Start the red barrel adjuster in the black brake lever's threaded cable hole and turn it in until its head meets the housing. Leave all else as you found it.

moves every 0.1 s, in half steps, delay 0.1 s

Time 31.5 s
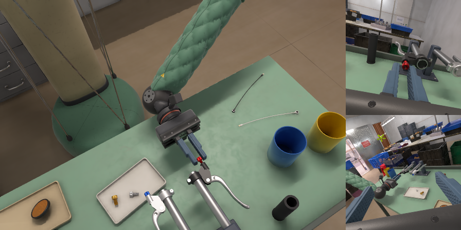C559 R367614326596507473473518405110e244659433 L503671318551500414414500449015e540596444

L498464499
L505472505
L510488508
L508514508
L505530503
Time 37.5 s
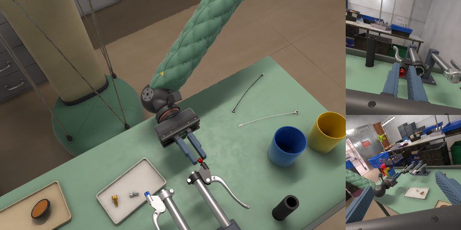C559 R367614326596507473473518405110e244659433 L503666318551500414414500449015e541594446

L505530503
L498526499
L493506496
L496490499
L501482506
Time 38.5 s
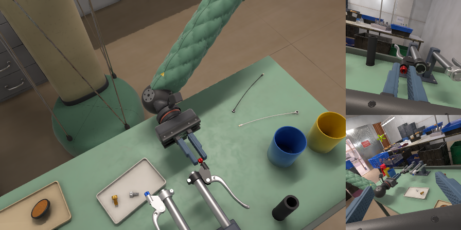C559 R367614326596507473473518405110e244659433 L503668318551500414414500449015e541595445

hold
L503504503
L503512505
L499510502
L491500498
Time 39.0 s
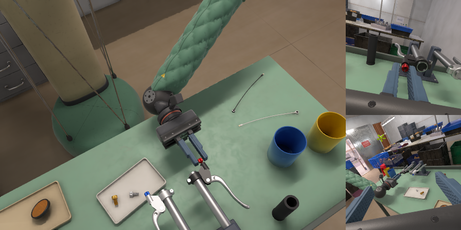C559 R367614326596507473473518405110e244659433 L504670318551500414414500449016e540596444

L491480498
L498466500
L505472505
L510490508
L510514508
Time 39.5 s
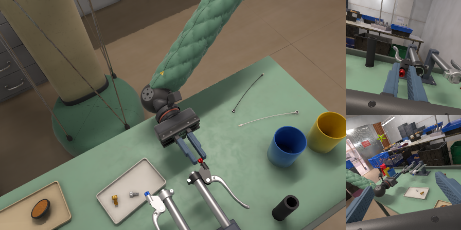C559 R368614326596507473473518405110e244659433 L504666318551500414414500449015e541594446

L505530503e489514488
L498524499
L491506496
L491482498
L498466500
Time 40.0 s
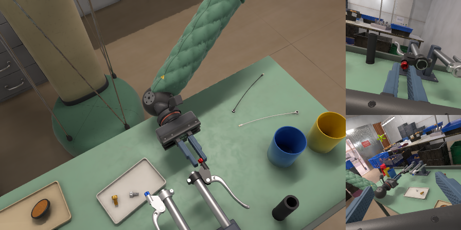C559 R368614326596507474473518405110e244659433 L503670317551500414414500449016e540596444

L505470505
L511488510
L510514508
L505530503e491512488
L498524499e487514482
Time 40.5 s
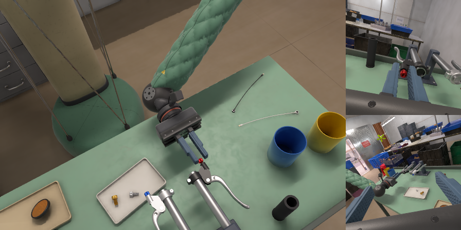C559 R367614326596507473472518405110e244659433 L504668318550500414414500450016e540595445

L491506496
L491482498
L497466503
L503470505
L510490508
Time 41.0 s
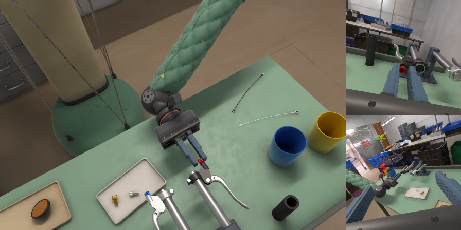C559 R368614326596507473473518405110e244659433 L503666317551500414414500449015e541594445

L510514508
L505530503e489514488
L498526499
L491506496
L491482498
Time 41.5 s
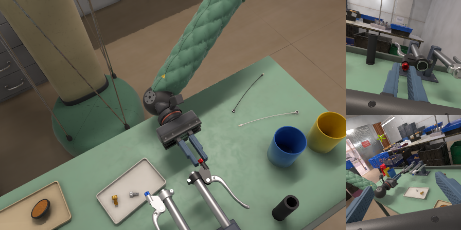C559 R368614326596507473473518405110e244659433 L503670317551500414414500449015e540596444

L498464500
L503470505
L511490510
L510514508
L505530503e491512488
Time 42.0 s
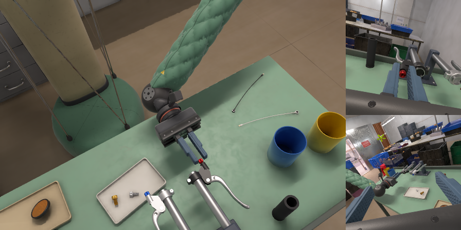C559 R367614326596507473473518405110e244659434 L504666317551500414414500449017e541595446

L498526499e487514482
L491504496
L491480498
L499466502
L505470505
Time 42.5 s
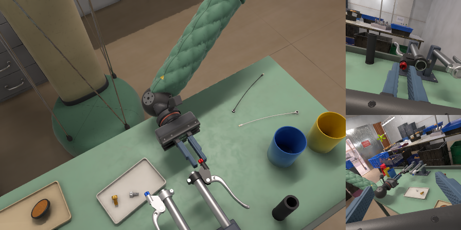C559 R368614326596507474473518405110e244659433 L503668317551500414414500449015e541595444

L510490508
L510514506
L505530503
L498526500
L491506498e491504482
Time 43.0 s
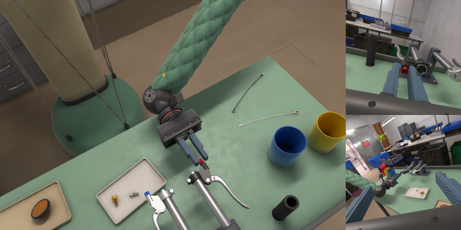C559 R367614326596507473473518405110e244659433 L504670317550500414414500450016e540597445

L491482498
L496464499
L505470505
L510488508
L510516508
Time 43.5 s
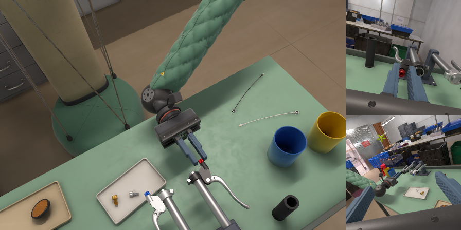C559 R367614326596507473473518405110e244659433 L504666317551500414414500449015e541594445

L505532503
L498524499
L491506496
L491480498e499490488
L497464503
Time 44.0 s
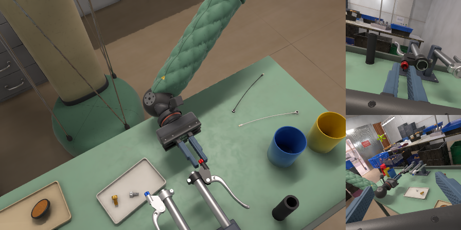C559 R368614326596507474473518405110e244659433 L503670316551500414414500449016e540596444

L503472505
L510490508
L510514506
L505530503
L498524500
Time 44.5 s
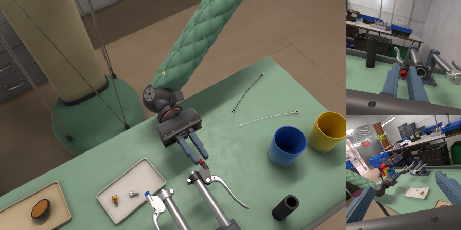C559 R367614326596507473473518405110e244659433 L504668317550500414414500450016e540596445

L491504496
L491482498
L497466503e505482497
L503472505
R499498502 L510490508
